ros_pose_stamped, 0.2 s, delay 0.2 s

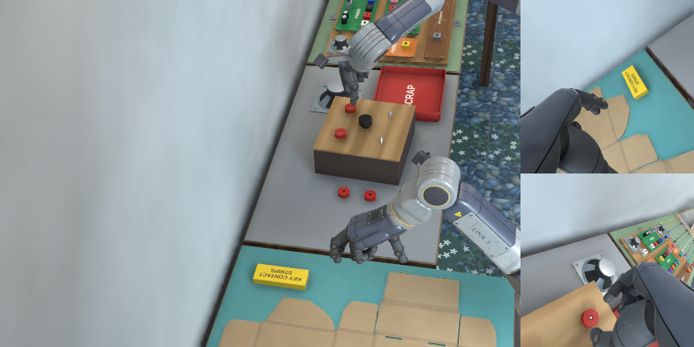R 585 -168 137, 0 0 -100, 37 -93 0, 22, tips 15 21 124, 15 73 125, 6 44 74, -10 40 66, -22 39 59. L 501 358 163, 0 0 -100, -100 0 0, 96, tips 15 12 123, 23 -106 124, 6 -106 125, -10 -40 66, -21 -39 60. Base. Camera 424 1342 1288, 19 -71 -67, -98 -17 -10
right_pose: {position: {x: 0.5851, y: -0.1676, z: 0.1370}, orientation: {x: -0.982, y: -0.188, z: 0.000, w: 0.000}}
right_gripper: {position: 0.0225}
right_thumb: {thumb_x: 0.0149, thumb_y: 0.0207, thumb_z: 0.1243}
right_index: {index_x: 0.0155, index_y: 0.0729, index_z: 0.1255}
right_middle: {middle_x: 0.0062, middle_y: 0.0435, middle_z: 0.0738}
right_ring: {ring_x: -0.0098, ring_y: 0.0400, ring_z: 0.0659}
right_little: {little_x: -0.0216, little_y: 0.0390, little_z: 0.0593}
left_pose: {position: {x: 0.5008, y: 0.3577, z: 0.1632}, orientation: {x: 0.707, y: -0.707, z: 0.000, w: 0.001}}
left_gripper: {position: 0.0960}
left_thumb: {thumb_x: 0.0151, thumb_y: 0.0123, thumb_z: 0.1230}
left_index: {index_x: 0.0232, index_y: -0.1055, index_z: 0.1243}
left_middle: {middle_x: 0.0059, middle_y: -0.1062, middle_z: 0.1253}
left_ring: {ring_x: -0.0103, ring_y: -0.0399, ring_z: 0.0663}
left_little: {little_x: -0.0213, little_y: -0.0389, little_z: 0.0600}
base: {forward: 0.0000, left: 0.0000, turn_left: 0.000}

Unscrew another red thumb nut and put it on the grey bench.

right_pose: {position: {x: 0.5855, y: -0.1686, z: 0.1324}, orientation: {x: -0.983, y: -0.181, z: 0.002, w: -0.003}}
right_gripper: {position: 0.0228}
right_thumb: {thumb_x: 0.0150, thumb_y: 0.0208, thumb_z: 0.1243}
right_index: {index_x: 0.0154, index_y: 0.0735, index_z: 0.1254}
right_middle: {middle_x: 0.0061, middle_y: 0.0437, middle_z: 0.0733}
right_ring: {ring_x: -0.0099, ring_y: 0.0399, ring_z: 0.0658}
right_little: {little_x: -0.0214, little_y: 0.0390, little_z: 0.0594}
left_pose: {position: {x: 0.5008, y: 0.3579, z: 0.1631}, orientation: {x: 0.707, y: -0.707, z: 0.000, w: 0.001}}
left_thumb: {thumb_x: 0.0151, thumb_y: 0.0120, thumb_z: 0.1231}
left_index: {index_x: 0.0233, index_y: -0.1056, index_z: 0.1243}
left_middle: {middle_x: 0.0060, middle_y: -0.1062, middle_z: 0.1253}
left_ring: {ring_x: -0.0104, ring_y: -0.0399, ring_z: 0.0667}
left_little: {little_x: -0.0217, little_y: -0.0387, little_z: 0.0602}
base: {forward: -0.0001, left: 0.0000, turn_left: 0.000}
